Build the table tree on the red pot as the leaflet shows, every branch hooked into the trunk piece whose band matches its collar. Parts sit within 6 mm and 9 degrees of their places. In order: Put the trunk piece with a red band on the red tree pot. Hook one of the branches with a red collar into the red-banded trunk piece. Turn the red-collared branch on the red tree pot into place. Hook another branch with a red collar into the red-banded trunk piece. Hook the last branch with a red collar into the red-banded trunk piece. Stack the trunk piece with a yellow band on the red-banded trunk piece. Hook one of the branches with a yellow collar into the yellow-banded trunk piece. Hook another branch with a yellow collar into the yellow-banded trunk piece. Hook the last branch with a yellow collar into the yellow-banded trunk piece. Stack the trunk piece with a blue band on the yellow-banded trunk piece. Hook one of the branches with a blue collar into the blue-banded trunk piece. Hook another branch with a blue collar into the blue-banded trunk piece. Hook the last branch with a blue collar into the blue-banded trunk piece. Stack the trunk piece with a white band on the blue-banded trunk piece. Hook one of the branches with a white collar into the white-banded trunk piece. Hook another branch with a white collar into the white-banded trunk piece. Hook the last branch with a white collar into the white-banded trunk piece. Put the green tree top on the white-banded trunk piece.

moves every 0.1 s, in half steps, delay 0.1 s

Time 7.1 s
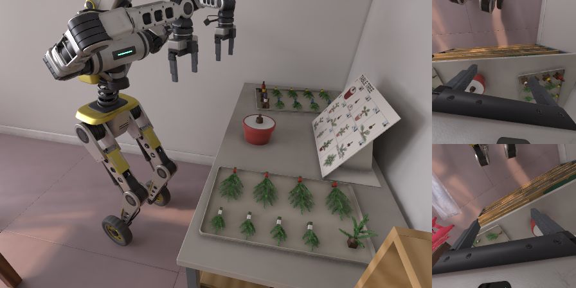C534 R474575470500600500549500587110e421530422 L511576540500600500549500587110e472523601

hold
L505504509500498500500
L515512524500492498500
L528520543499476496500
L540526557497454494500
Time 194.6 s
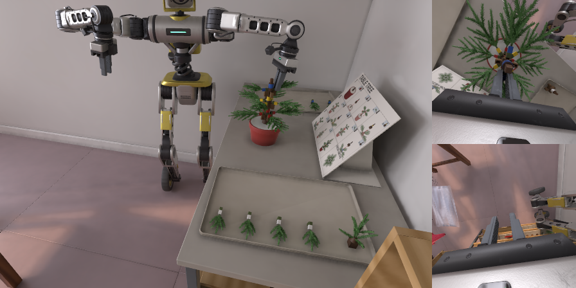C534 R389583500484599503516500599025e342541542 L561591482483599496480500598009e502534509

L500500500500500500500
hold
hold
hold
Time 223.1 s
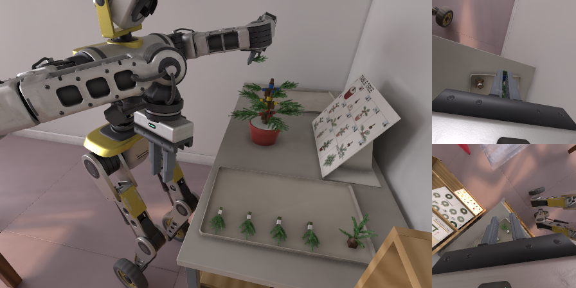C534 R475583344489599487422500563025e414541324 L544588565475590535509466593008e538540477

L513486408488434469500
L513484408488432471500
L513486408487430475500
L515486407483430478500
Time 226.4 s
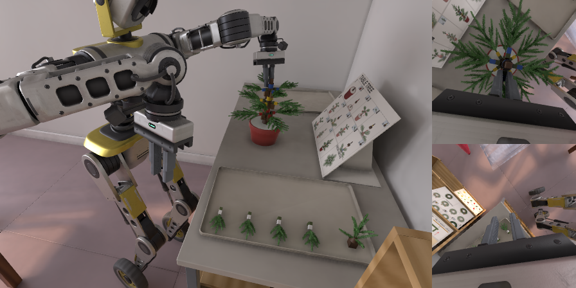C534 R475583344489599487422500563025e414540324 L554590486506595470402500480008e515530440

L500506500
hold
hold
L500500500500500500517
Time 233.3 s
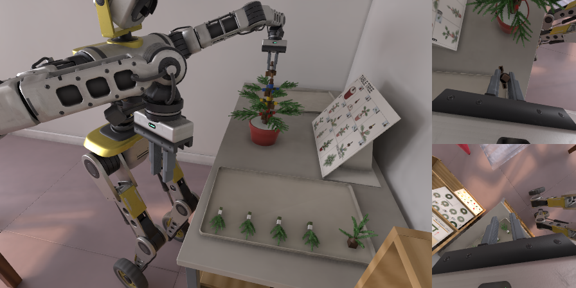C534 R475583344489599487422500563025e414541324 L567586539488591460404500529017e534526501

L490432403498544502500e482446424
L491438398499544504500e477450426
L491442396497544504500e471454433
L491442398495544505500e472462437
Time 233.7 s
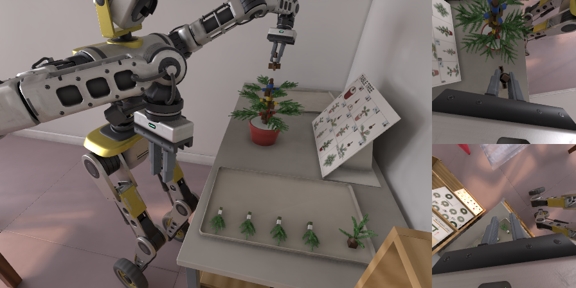C534 R475583344489599487422500563025e414541324 L564572517473590466419499559017e529515485

L491446396493542505500e474474439
L493450396493540505500e476482440
L494464402495532505500e474482453
L495482414495522505500e476482467
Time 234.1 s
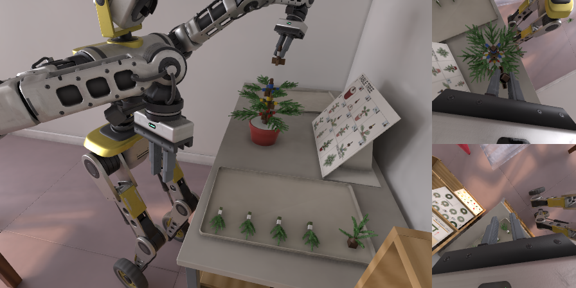C534 R475583344489599487422500563025e414541324 L562562495461588472439499580017e523510472

L496508438496512502500e485494474
L499530460e495506474
L499540480e504512481
L501534494498500500500e505510491
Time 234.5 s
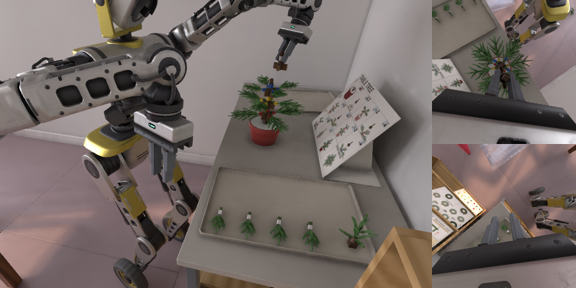C534 R475583344489599487422500563025e414541324 L561567485458587472444499583017e521510467

L500520500
hold
hold
hold
hold
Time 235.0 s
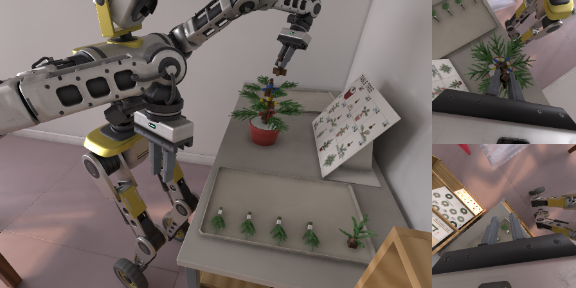C534 R475583344489599487422500563025e414540324 L561569485458586472444500583017e521511467

L496500497
L491500493
L491500493
L491500495
L491500495
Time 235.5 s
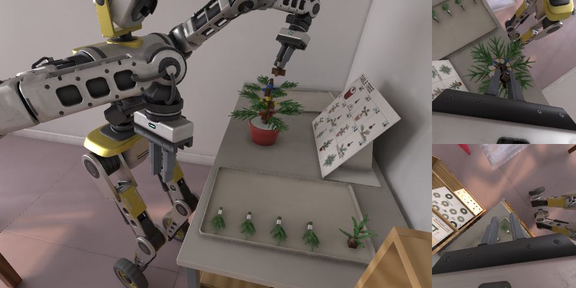C534 R475583344489599487422500563025e414540324 L560569484458586472444500583017e520510465

L491500493
L491500493502500500500
L491500493
L491500495
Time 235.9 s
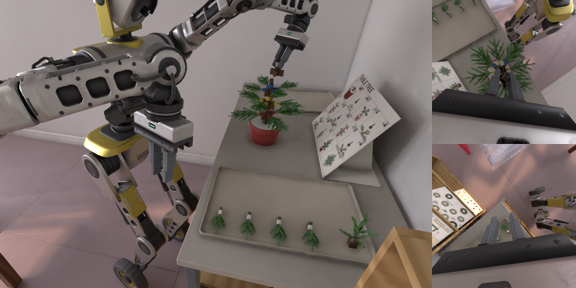C534 R475583344489599487422500563025e414540324 L558569482459587472444499583017e518509463

L493500493
L493500493
L491500493
L491500495
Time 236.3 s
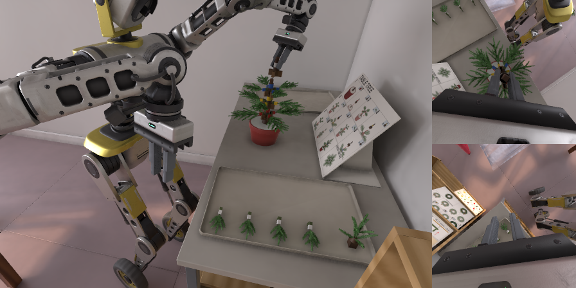C534 R475583344489599487422500563025e414540324 L556569481458587473444499583017e517509461

L491500495
L491502493
L493504495
L498508498
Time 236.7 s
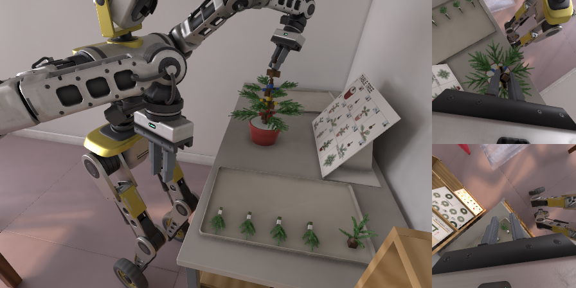C534 R475583344489599487422500563025e414540324 L554570480458587473444499583017e516508459

L500510500
L500512500
L500512500e501500504
L500512500
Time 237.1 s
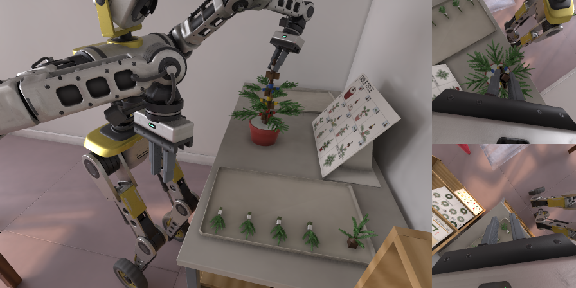C534 R475583344489599487422500563025e414540324 L554572480458587472444499583017e516509459

L500510500
L500510500
L500512500
L500512500
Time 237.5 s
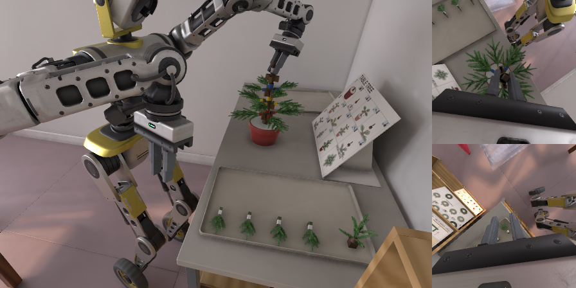C534 R475583344489599487422500563025e414541324 L554574480458587473444499583017e516510459

L500508500
L500504500
hold
hold
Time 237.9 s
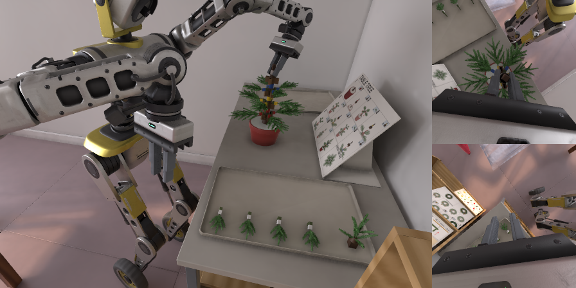C534 R475583344489599487422500563025e414541324 L554576480458587472444499583017e517510459

hold
L500500500500500500519
hold
hold
hold
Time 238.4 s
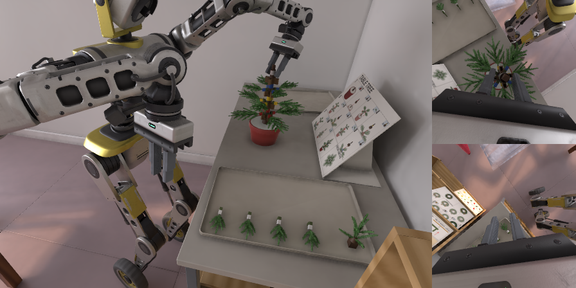C534 R475583344489599487422500563025e414541324 L554576480458587472444499583036e517510459

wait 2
L513492508
L527482519
L540474529
L549470534
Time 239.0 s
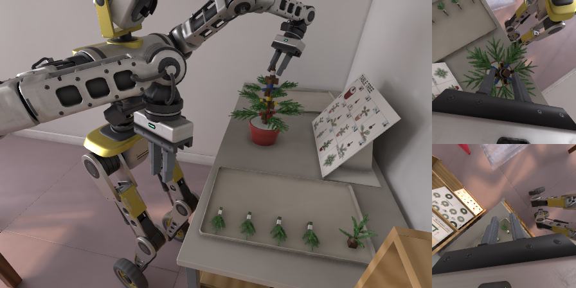C534 R475583344489599487422500563025e414541324 L558573482458587473444499583036e520511463

L542474529
L527484519e514502532
L513492506
L504496501
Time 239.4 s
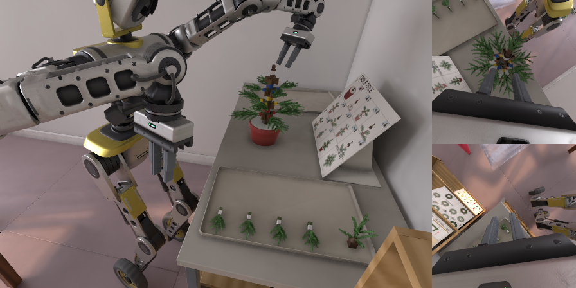C534 R475583344489599487422500563025e414540324 L566568488458587472444499583036e524513471

hold
hold
hold
B500500505
B500500515
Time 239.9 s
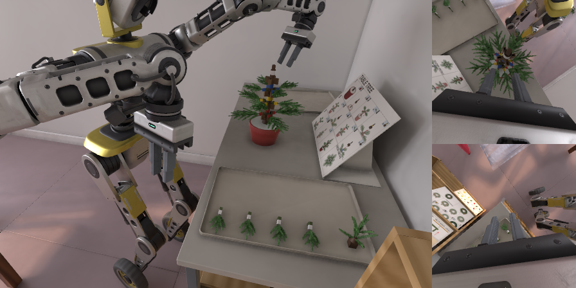C534 R475583344489599487422500563025e415541324 L566568488458587472444499583036e524513471

B500500527
B500500537
R502500502 L498500502 B500500546
L498500502 B500500555
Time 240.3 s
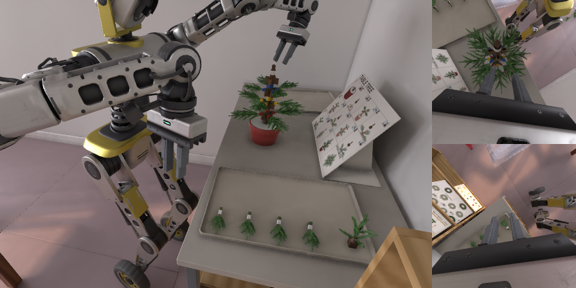C534 R484583349491599486417500556025e428540324 L562568500461587469437499577036e522513481

B500500563
B500500569
L500500502 B500500574
B500500577
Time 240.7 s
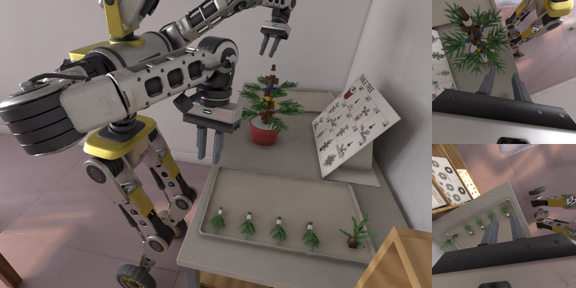C534 R503583362493599485408500538025e454540327 L549568526468587462423499564036e513513500

B500500579
R500500502 B500500579
B500500578
R500500500 B500500576
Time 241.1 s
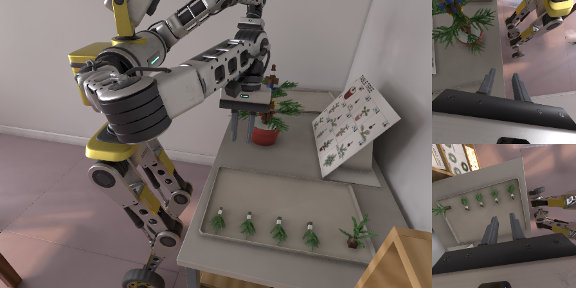C534 R522583383497599483401500515025e483540338 L528568553478587455410500544036e499513520

B500500572
B500500566
B500500558
B500500550
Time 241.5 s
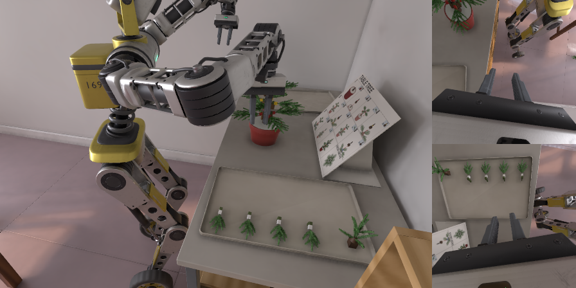C534 R534583405501599483400500494025e504540351 L504568573488587452403500524036e483513533

R500500498 B500500542
L502500498 B500500532
B500500521
R500500498 B500500510
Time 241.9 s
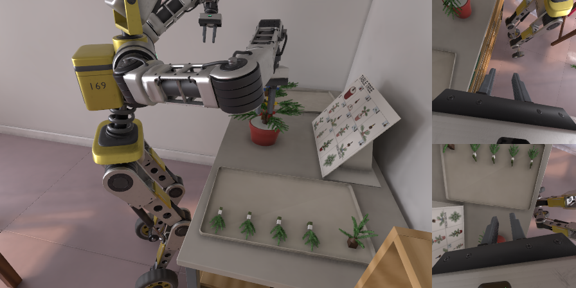C534 R538583418503599483401500483025e514540360 L490568581494587450401500512036e475513539

L502500498
R500500498
hold
hold
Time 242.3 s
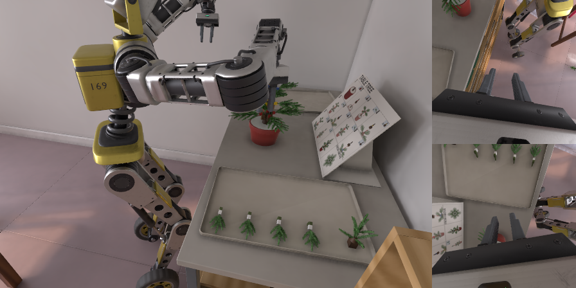C534 R538583418503599484402500482025e514541360 L489568581494587451401499511036e475513539

R506508485502504500500
R514518470502514498500
R521526457506532497500
R524530453511552495500
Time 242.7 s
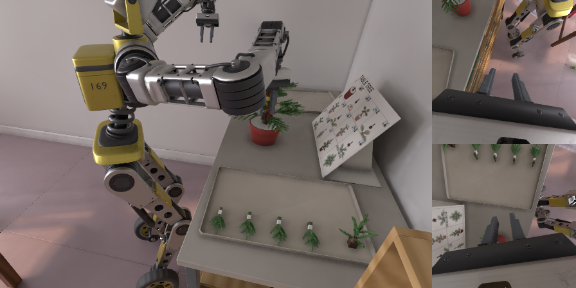C534 R540586414503599485401501489025e511543355 L489568581494587451401499511036e475513539

R522530453513564494500
R521526457514568496500
R519524461512570497500
R520524463512570498500
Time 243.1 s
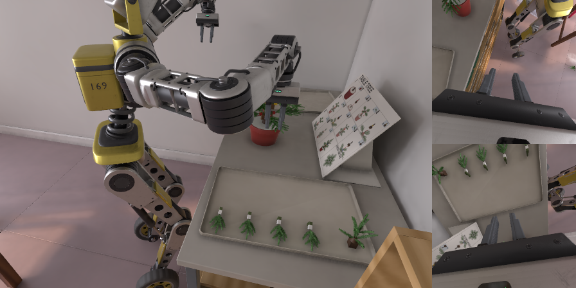C534 R545592404501600494407503537025e505548347 L489568581494587450401499511036e475513539

R520526463512570500500
R519526461512570502500e470506473
R519524461512570502500
R519524461513570504500
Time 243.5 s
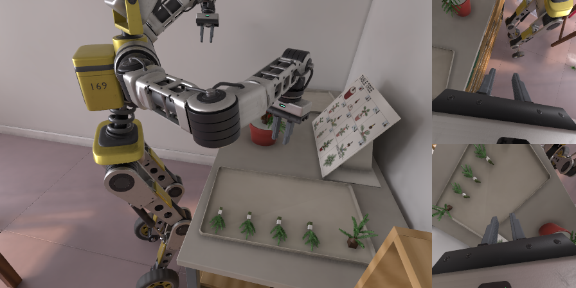C534 R549598396499600503438497579025e499550342 L489568581494587450401499511036e475513539

R519526461511570507500
R520526463511570509500
R518524464511570511500
R519524461510570513500
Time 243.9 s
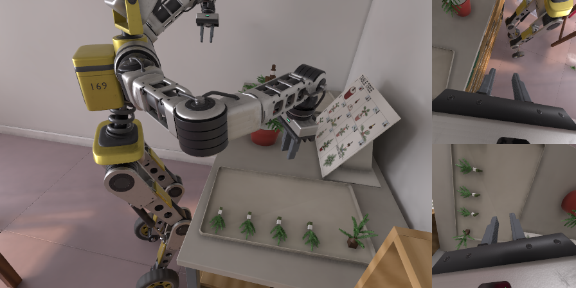C534 R553603388498599512487487598025e495552339 L489568581494587450401499511036e475513539

R519526461510568513500
R520526463510568515500
R520526463510568517500
R520526463508568517500
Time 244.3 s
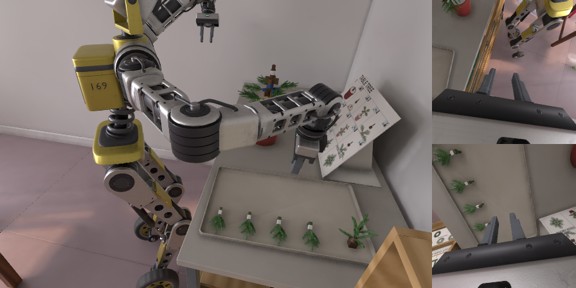C534 R557609380496598522539482590025e493554338 L489568581494587450401499511036e475513539

R517526462508568519500
R518526464509568521500
R520526463509566523500e509500505
R520528463507566523500e515500506
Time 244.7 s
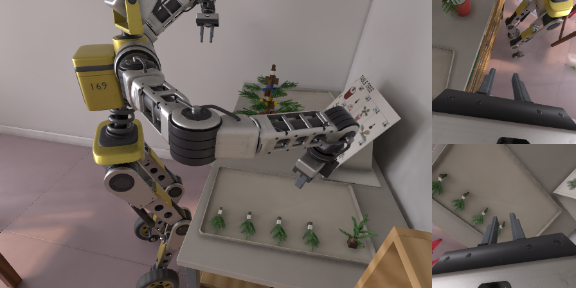C534 R561615371495595531581486558025e494555338 L489568581494587451401499511036e475512539

R518528464507566525500e515504510
R518530464507564527500
R521534461508562529500
R523540459505558528500
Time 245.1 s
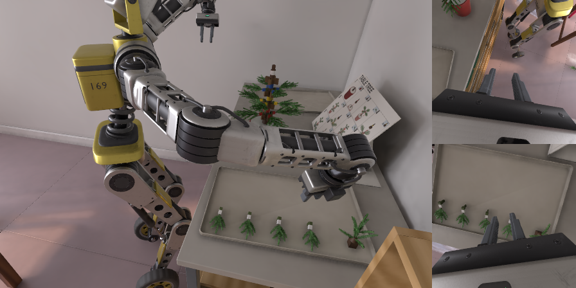C534 R565621363493592539599502512025e499557342 L489568581494587451401499511036e475512539

R520548463504542520500
R515552474501524510500
R509546489501510504500
R502534500
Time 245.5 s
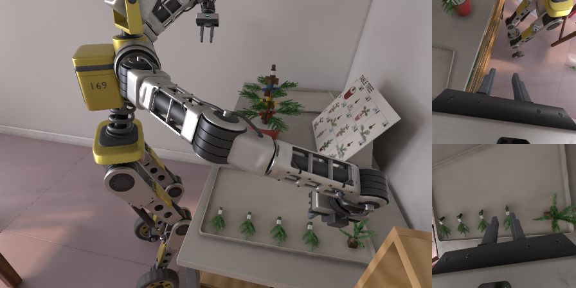C534 R568631357493589544598515485025e505563348 L489568581494587451401499511036e475512539

R500518502
hold
hold
hold
R499514506498502502500
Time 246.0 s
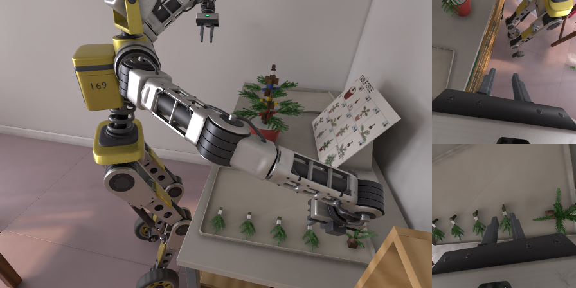C534 R569634357493589544598515485025e506564349 L489568581494587451401499511036e475512539

R498528512498504502500
R498536516498506502500
R498536516498504502500
R498530514500502502500
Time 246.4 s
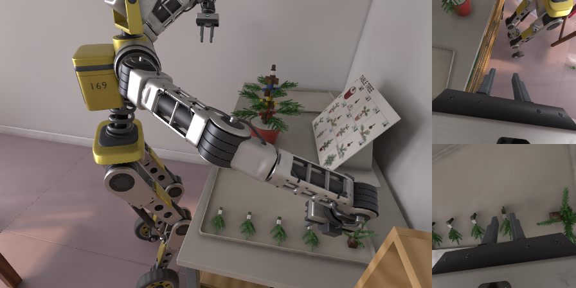C534 R568640359493590543597517482025e506566350 L489568581494587451401499511036e475512539

R497520508
R499508504
hold
hold
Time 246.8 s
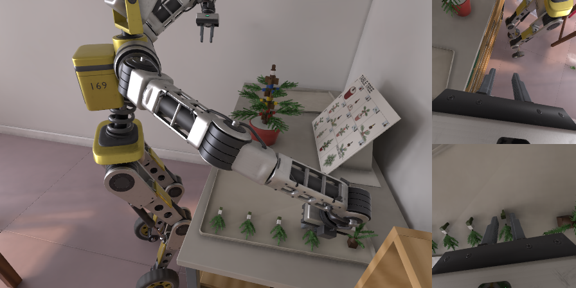C534 R568644361492590544597518481025e506568350 L489568581494587451401499511036e475512539

R500500500500500500475
hold
hold
hold
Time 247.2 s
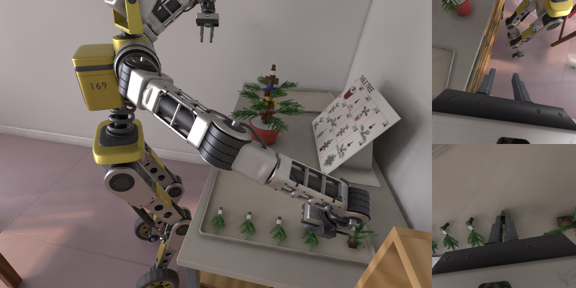C534 R568644361492590544597518481008e506568350 L489568581494587451401499511036e475512539

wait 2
R500480500
R500456502500498500500
R499426506499492496500e483458474
R500406512499484492500e480450472
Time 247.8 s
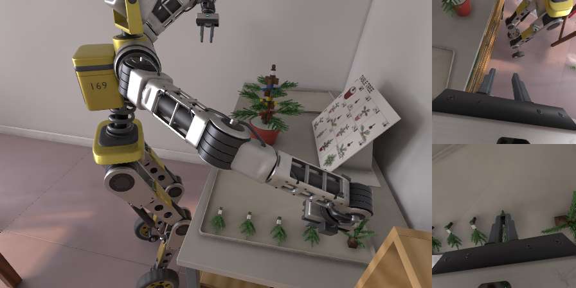C534 R568638362492590544597517482008e504563347 L489568581494587451401499511036e475513539

R497394525498470484500
R497392539497458478500
R495398555497448474500
R494406567497442474500
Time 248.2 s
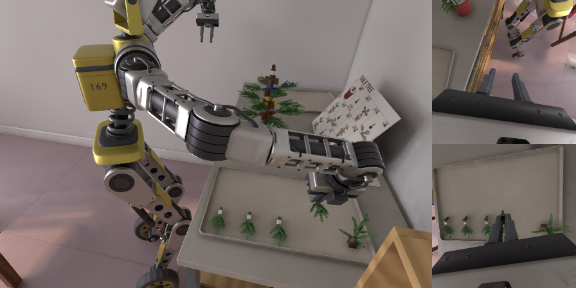C534 R568618367494591540600506502008e500556343 L489568581494587451401499511036e475513539

R494416579496440472500
R493426590496438472500
R492438598495438474500
R493444604495438476500e530476528
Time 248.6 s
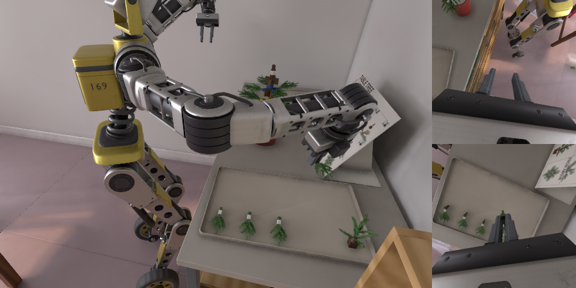C534 R566597386497594534585485550008e501551344 L489568581494587451401499511036e475513539

R491450606495438476500e537474536
R491450606495438476500e538472542
R491452606493438479500
R491452606493438479500
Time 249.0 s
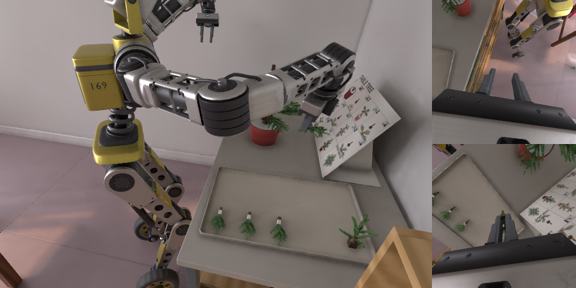C534 R565586409499596528549476584008e509545353 L489568581494587451401499511036e475513539

R491452606494438481500
R491450606492438481500
R491450606492438483500
R491452606492438483500
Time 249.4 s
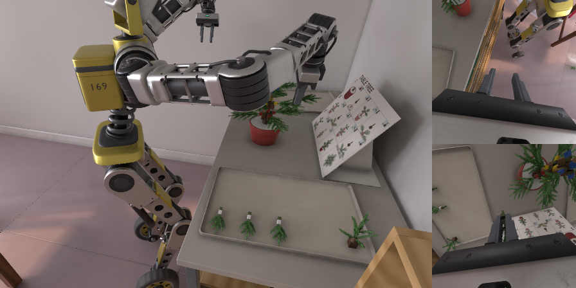C534 R564577429500597522508478597008e517540364 L489568581494587451401499511036e474513539

R493452606492436483500e526462595
R491452606490436485500e517458601
R491452606490436485500
R491456608490436487500
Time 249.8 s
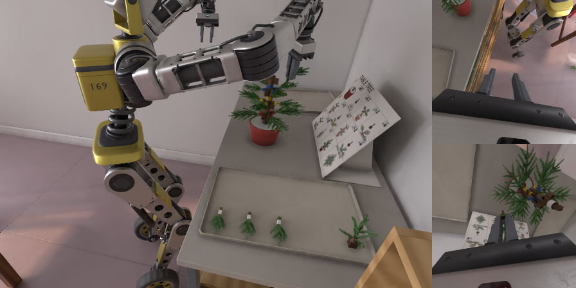C534 R562565455503599515454488588008e523530391 L489568581494587451401499511036e475513539

R491464608491440489500
R489474608491448489500
R490494594493462493500
R491516576498476496500
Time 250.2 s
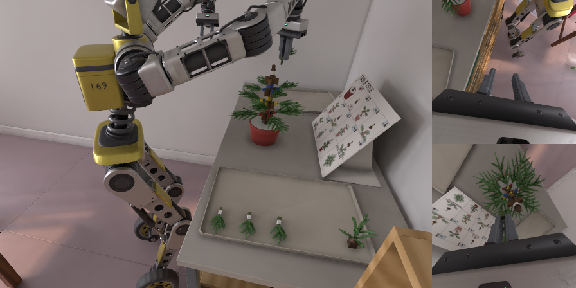C534 R560558475505599510424497565008e522527411 L489568581494587451401499511036e475513539

R496540547500488498500
R497556525500494498500e505518507
R497554510
R498538502
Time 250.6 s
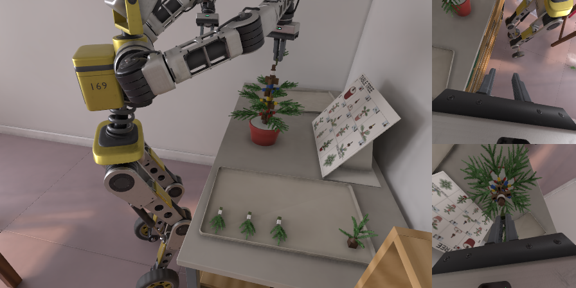C534 R559567487506599508417500555008e521531421 L489568581494587451401499511036e475513539

R500520498
R500506498500500500500
hold
hold
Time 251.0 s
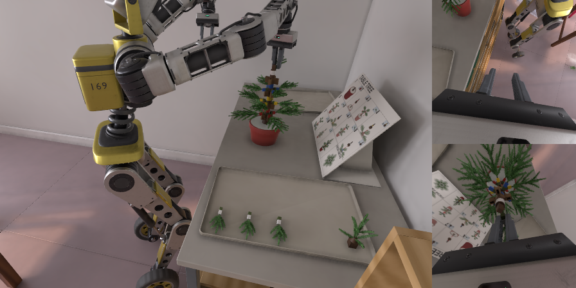C534 R559571487506599509417500555008e522532420 L489568581494587451401499511036e475513539

R500502498
R499506496
R499510496
R500510498
R500510498
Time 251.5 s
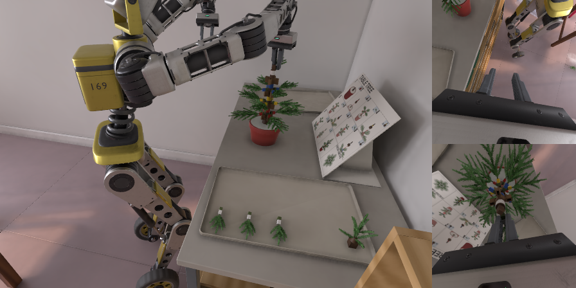C534 R559572486506599509417500555008e523533419 L489568581494587451401499511036e475513539

R500510500
R500512500
R500512500
R500510500
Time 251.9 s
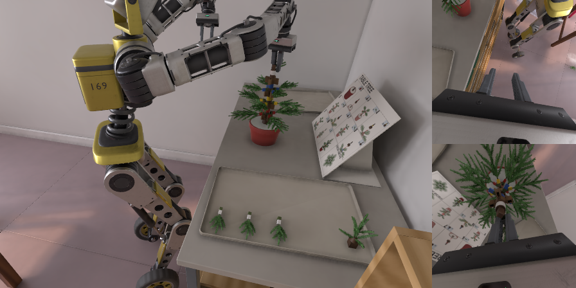C534 R559575486506599509416500555008e523534418 L489568581494587451401499511036e475513539

R500510500
R500510500
R500512500
R500510500
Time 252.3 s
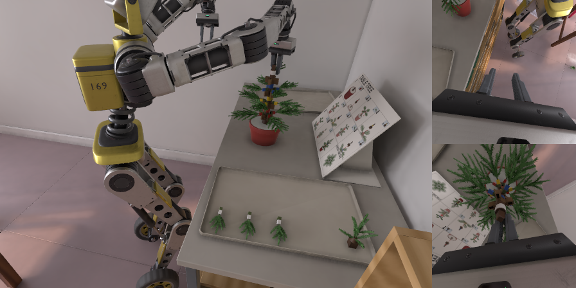C534 R559577486506599509417500555008e524535418 L489568581494587451401499511036e475513539

hold
hold
hold
R500500500498498500517
hold
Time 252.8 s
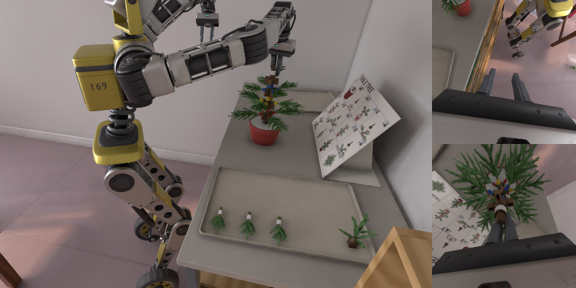C534 R559578486506599509416500555008e524536418 L489568581494587451401499511036e475513539

R500500500500500500500
hold
hold
hold
